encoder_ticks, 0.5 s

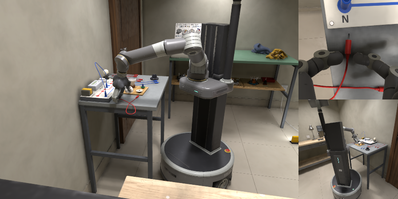R joints -40 58 -77 102 34 69 74, 608 -173 819, 5 -26 -96, -81 -57 11, 17, tips 0 -22 158, 30 123 159, 0 19 160, -30 123 158. Torso joints 607. Base. Camera 1254 1045 1396, -54 -74 -39, -80 59 -1
1594,2713,1177,3212,2436,2830,2895,17,0,-22,158,30,123,159,0,19,160,-30,123,158,607,0,0,2048

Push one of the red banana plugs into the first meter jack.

1599,2717,1182,3210,2442,2826,2895,1,0,-13,158,30,125,157,0,10,160,-30,124,157,607,0,0,2048
